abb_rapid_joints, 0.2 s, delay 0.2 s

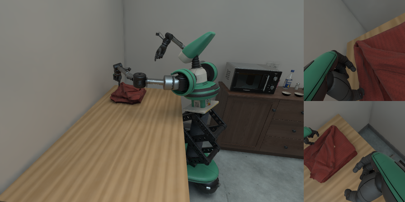R joints 128 27 -70 92 104 -96 114, 462 36 1167, -22 64 -73, 76 -36 -54, 27, tips 15 18 124, 15 76 125, 6 43 74, -10 40 66, -21 39 59. L joints 103 45 -83 61 100 -59 -25, 709 281 915, 4 1 -100, -81 59 -3, 27, tips 15 -17 124, 15 -76 125, 7 -43 74, -10 -40 66, -21 -39 59. Torso joints 164. Base. Camera -498 1199 1434, 59 -69 -42, -75 -66 4
T_ROB_R: MoveAbsJ [127.6,27.3,-70.1,92.4,104.3,-96.4,114.1], vmax, fine, tool0;
T_ROB_R: g_MoveTo 27.2;
T_ROB_R: Set_thumb [14.8,17.7,124.1];
T_ROB_R: Set_index [15.2,76.5,125.4];
T_ROB_R: Set_middle [6.4,43.3,74.0];
T_ROB_R: Set_ring [-10.1,40.2,65.6];
T_ROB_R: Set_little [-21.3,38.7,59.4];
T_ROB_L: MoveAbsJ [103.2,45.3,-83.0,60.5,99.7,-59.5,-24.7], vmax, fine, tool0;
T_ROB_L: g_MoveTo 27.5;
T_ROB_L: Set_thumb [15.0,-17.5,124.3];
T_ROB_L: Set_index [15.2,-76.4,125.4];
T_ROB_L: Set_middle [6.6,-43.5,74.2];
T_ROB_L: Set_ring [-10.0,-40.2,65.9];
T_ROB_L: Set_little [-21.3,-39.3,59.3];
Set_torso [163.7];
Set_base [0.0,0.0,0.0];

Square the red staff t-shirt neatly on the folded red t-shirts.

T_ROB_R: MoveAbsJ [127.6,27.3,-70.1,92.5,104.3,-96.4,114.2], vmax, fine, tool0;
T_ROB_R: Set_thumb [14.9,17.6,124.1];
T_ROB_R: Set_middle [6.3,43.3,73.8];
T_ROB_R: Set_ring [-9.7,40.1,65.3];
T_ROB_R: Set_little [-20.9,38.7,59.4];
T_ROB_L: MoveAbsJ [105.1,50.6,-85.5,68.7,92.6,-58.8,-6.8], vmax, fine, tool0;
T_ROB_L: g_MoveTo 29.5;
T_ROB_L: Set_thumb [15.0,-15.8,124.3];
T_ROB_L: Set_index [15.2,-77.7,125.4];
T_ROB_L: Set_middle [6.6,-43.4,73.9];
T_ROB_L: Set_ring [-10.1,-40.4,65.9];
T_ROB_L: Set_little [-21.0,-39.1,59.3];
Set_base [0.1,0.0,0.0];
